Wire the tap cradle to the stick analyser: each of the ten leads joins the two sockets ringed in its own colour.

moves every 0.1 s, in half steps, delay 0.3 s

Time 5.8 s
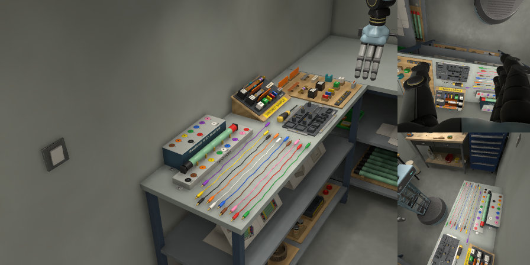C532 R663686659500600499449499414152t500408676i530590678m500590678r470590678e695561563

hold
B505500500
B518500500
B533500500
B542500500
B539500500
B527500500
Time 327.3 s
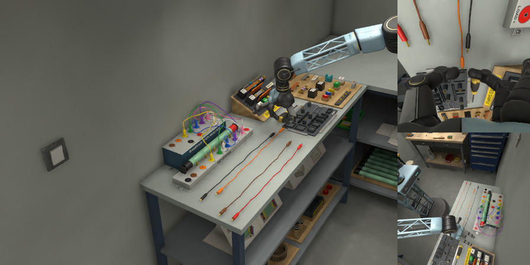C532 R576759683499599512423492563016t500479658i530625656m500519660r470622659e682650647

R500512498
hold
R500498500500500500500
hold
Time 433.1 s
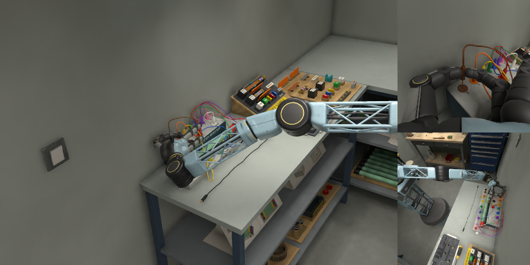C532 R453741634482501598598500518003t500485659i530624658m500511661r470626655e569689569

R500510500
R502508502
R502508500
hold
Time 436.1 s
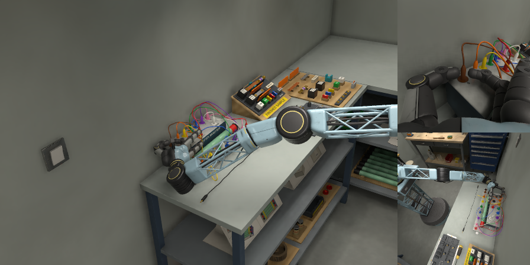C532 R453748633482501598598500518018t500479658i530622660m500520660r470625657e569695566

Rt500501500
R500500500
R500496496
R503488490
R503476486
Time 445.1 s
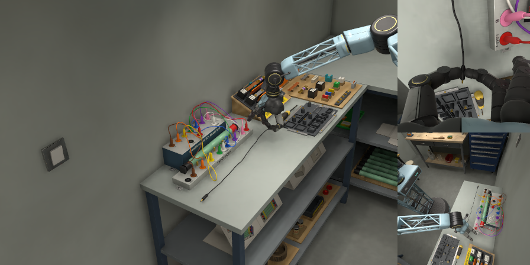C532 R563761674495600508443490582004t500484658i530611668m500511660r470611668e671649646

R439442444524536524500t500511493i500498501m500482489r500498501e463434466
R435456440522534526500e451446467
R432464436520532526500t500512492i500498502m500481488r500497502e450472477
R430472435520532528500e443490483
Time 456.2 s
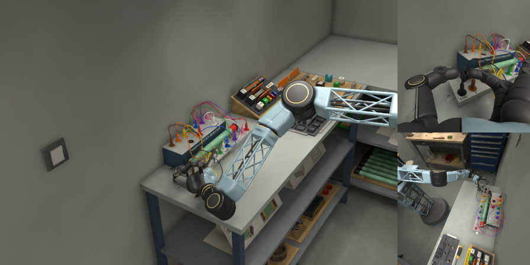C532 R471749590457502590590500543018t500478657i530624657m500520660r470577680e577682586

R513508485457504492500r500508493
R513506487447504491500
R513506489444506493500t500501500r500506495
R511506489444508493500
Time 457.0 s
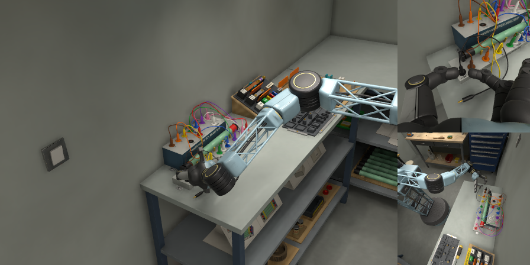C532 R476753584464551578593514534017t500478658i530624657m500519660r470617664e585680599

R511510489448522495500r500505496
R511510491450526495500r500505496
R511512491452528496500
R511512491454530496500
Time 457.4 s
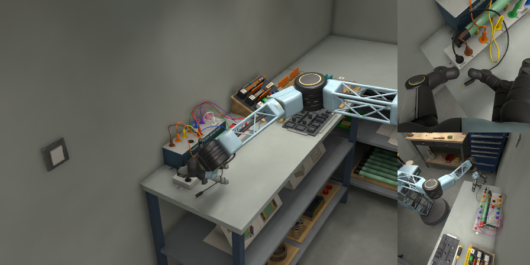C532 R478755581473577557596522517017t500479658i530624657m500519660r470621660e591684606

R511512491456534496500e514546505
R511512489460538496500
R511512487462540495500
R511510489467542493500
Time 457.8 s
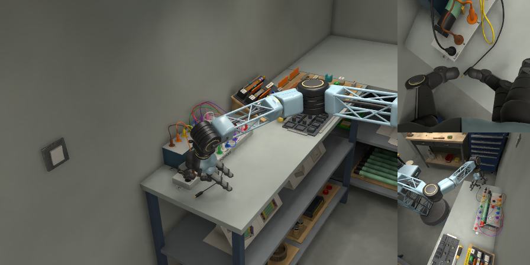C532 R481758579485593533597520489017t500479658i530624657m500519660r470624657e594691609

R511512487470544493500
R509512489476540494500
R509510489482534494500
R511508489490520495500
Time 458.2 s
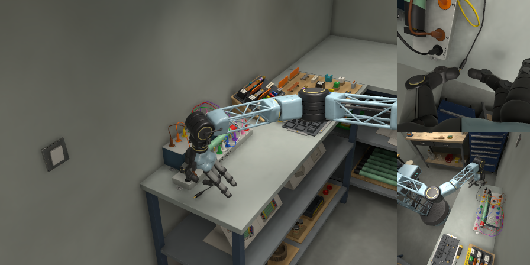C532 R483760576495599511590509457017t500479658i530624657m500519660r470625657e595699608

R513510485496508498500
R511508489
hold
hold
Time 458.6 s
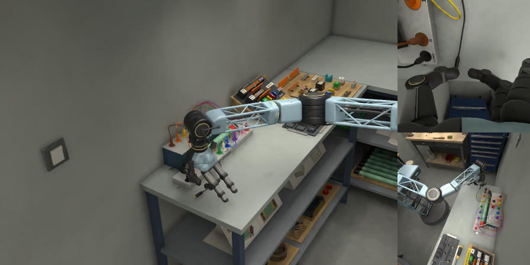C532 R485762573500600500580500439017t500479658i530624657m500519660r470625657e595703608

hold
hold
R500456500e496486500
R500414500
R500386500
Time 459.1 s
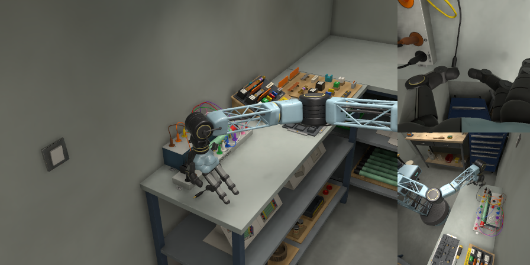C532 R486763572500600500580500439017t500479658i530624657m500519660r470625657e596704608

R500396498
R500432500
hold
hold
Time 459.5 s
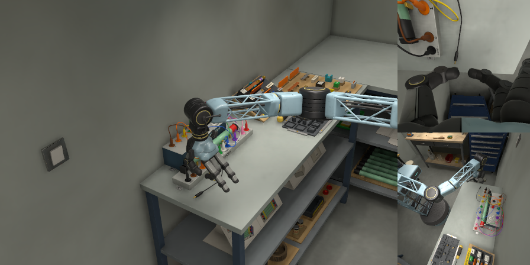C532 R487746572500600500579500439017t500479658i530624657m500519660r470625657e595697609

R500502500
hold
hold
hold
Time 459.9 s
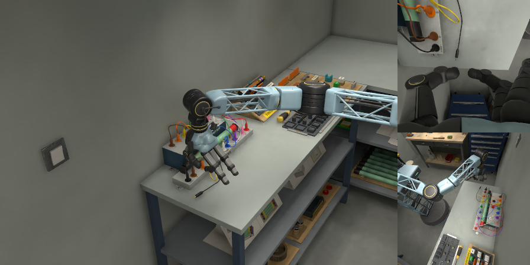C532 R486741572500600500580500439017t500479658i530624657m500519660r470625657e594692609

hold
R500500500
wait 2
R496522504500490500500t500497500m500503500e500502500
R489546507500480500500e498496500
R485572513498464498500e496504496
R483578514498452498500e493518489
R485572513496454496500
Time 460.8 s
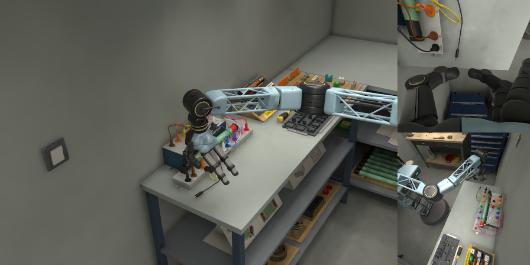C532 R486742572500600500581500441018t500478658i530624657m500519660r470625657e594692609

R487556511497466494500
R491538507499480494500
R494528503
R496516502
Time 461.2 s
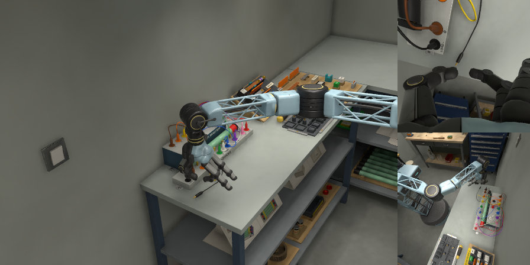C532 R483757574502600499594497467022t500476658i530624657m500522660r470625657e592695607

hold
hold
hold
hold
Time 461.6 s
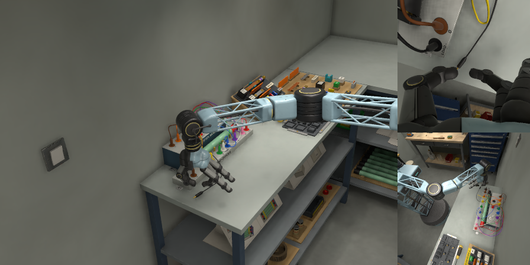C532 R481763576505600499597494476022t500476658i530624657m500522660r470625657e590696604

R502512502
R502526500
R504540500
R502544500
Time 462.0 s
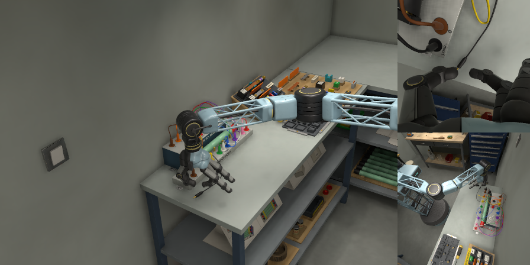C532 R481763576505600499597495475022t500476658i530624657m500522660r470625657e590697604

R502538500
R500528500
R500516500
R500510500
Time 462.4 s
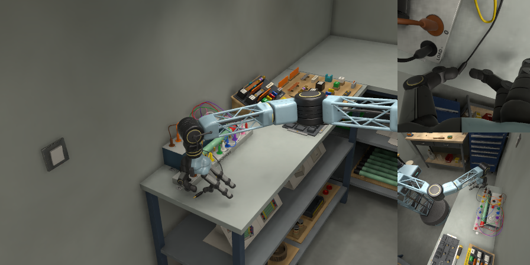C532 R482771576505600499597495475022t500476658i530624657m500522660r470625657e591700603

hold
hold
hold
R500498500t500503501m500498500
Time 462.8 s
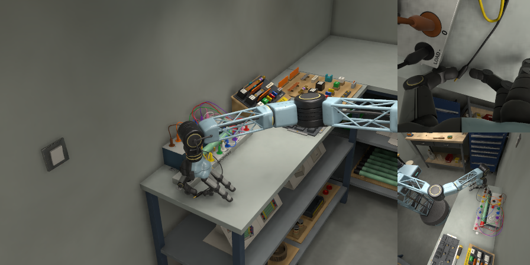C532 R482775576505600499597495475022t500476658i530624657m500522660r470625657e591702603

R500496500t500506501m500495500
Rt500506500m500495500
Rm500495500
R502498500t500503500m500495500
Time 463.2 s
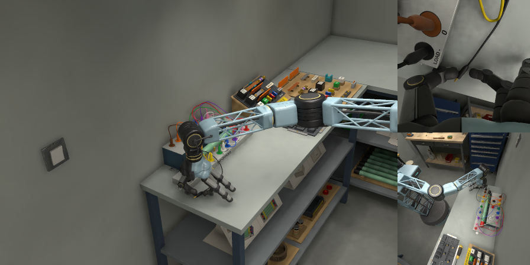C532 R482774576505600499597495475020t500477658i530624657m500521660r470625657e591702603

Rt500503500m500495500
Rt500504500m500495500
Rt500504499m500498499
Rt500505496i500498502m500490494r500497502
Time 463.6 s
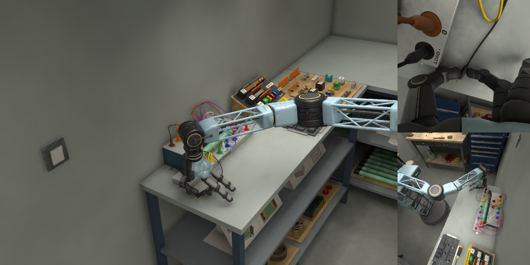C532 R482774576505600499597495475009t500482658i530624657m500515660r470625657e591701603

Rt500511492i500494505m500480487r500494505
R500492500t500516488i500493506m500473480r500493506e498504498
R500480500t500516489i500492506m500474481r500492506
R500464500t500518488i500492506m500472481r500492506
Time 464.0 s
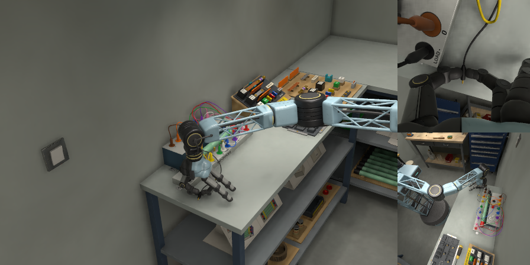C532 R482774576505600499597495475004t500484658i530624658m500512660r470623659e591701603

R500454500i500492506r500492506
R500466500i500492505r500492505
Ri500492505r500492505
Ri500492505r500492505
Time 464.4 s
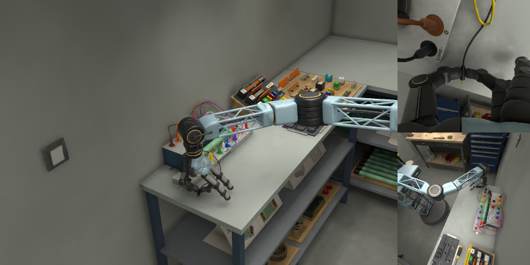C532 R482769576505600499597495475003t500484658i530614666m500511660r470613666e591701603

Ri500492505r500492505
R502494502500498500500r500493504
R507472511500492500500
R514444525502484500500
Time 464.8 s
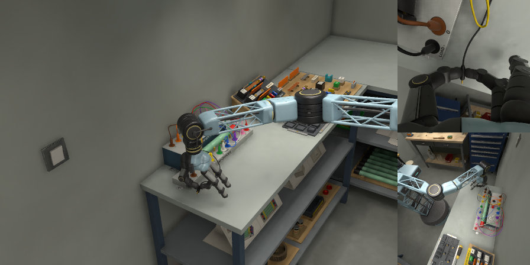C532 R482766576505600499597495475003t500484659i530604672m500511660r470604672e591698604

R526416549508474503500
R536404568516466503500e539446552
R545400582526466504500
R546406587532470505500
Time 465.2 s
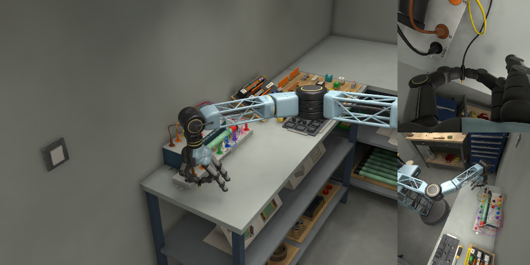C532 R484759579505600500598495483003t500484659i530600675m500511660r470598675e592695606

R546410591538476505500
R546412595542480506500e554430547
R545416597544484506500
R543418598544488506500
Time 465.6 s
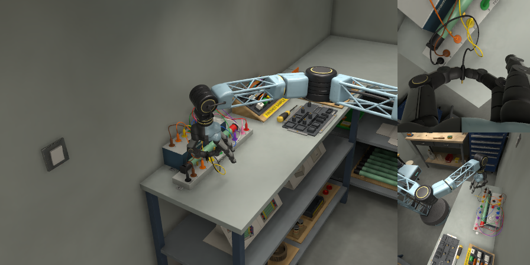C532 R492739596498598520600501505003t500484659i530599675m500511660r470598675e602682618

R543422602544490506500
R539424604544490506500e561436532
R534430608545492508500e560444528
R528436611545494508500e556450523
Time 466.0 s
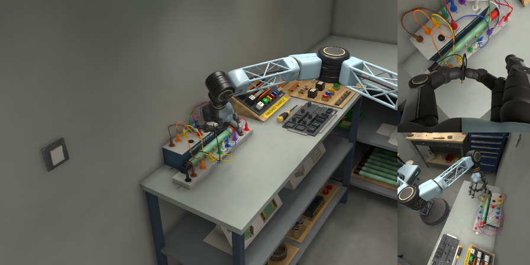C532 R501722617490587547599502517003t500484659i530599675m500511660r470598675e614668627

R511448618545496508500e539458514
R488468613545496508500e520478506
R449516578545496510500
R415562530545496512500
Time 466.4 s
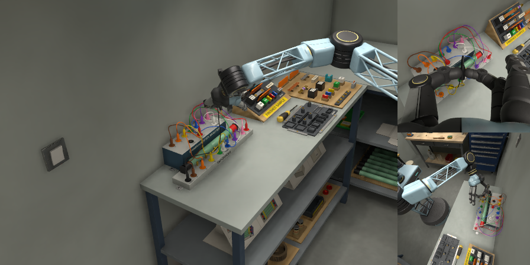C532 R507708640482568571597501523003t500484659i530599675m500511660r470598675e626655633

R399594485547496512500
R403602459547496512500
R413606444547496512500e385600421
R419604440545496514500
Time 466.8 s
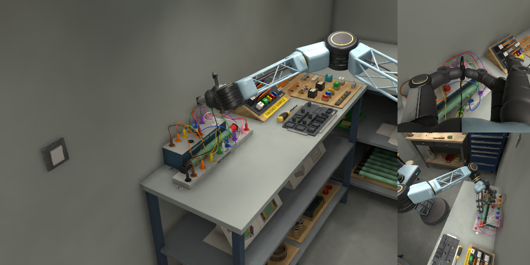C532 R496712654476542588597500526003t500484659i530599675m500511660r470598675e622656631

R435594444537496511500
R454574456527498509500
R475550470516498505500t500520487m500471479r500499500
R484536480
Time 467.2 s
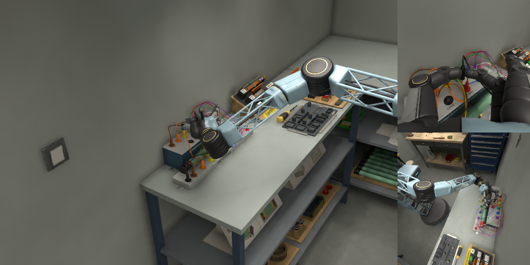C532 R479732645473511596596500527003t500484659i530599675m500511660r470598675e600674616

R493516491r500498500
Rr500497501
hold
hold
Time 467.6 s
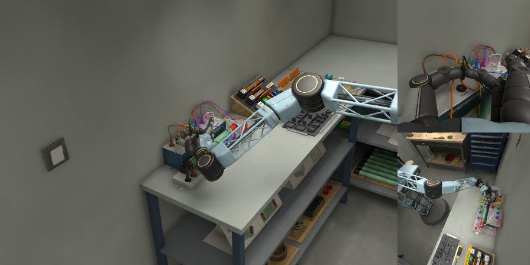C532 R474741639472501596596500528003t500485659i530599675m500511660r470597675e590685605

hold
R502502502
R503506506
R504510504
R502512502
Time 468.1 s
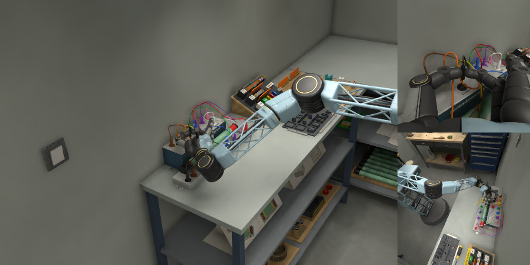C532 R473741639471501596596500529003t500485659i530599675m500511660r470594676e590685605

R498510496
R496506496
R499502494
R500502496
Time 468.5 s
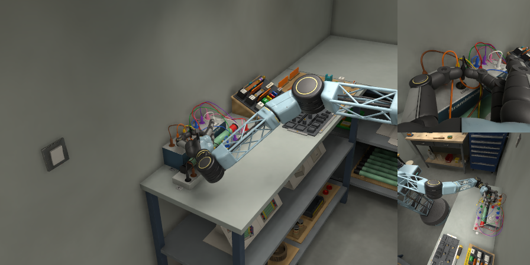C532 R474743640471501596596500529003t500485659i530599675m500511660r470594676e590686605

R500504498
R498506500
R500508500
R500508500
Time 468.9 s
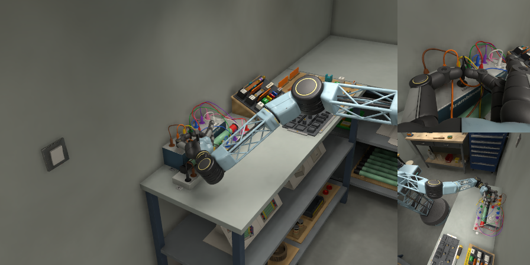C532 R474744639471501596596500529003t500485659i530599675m500511660r470594676e590687604

hold
hold
hold
R500510500
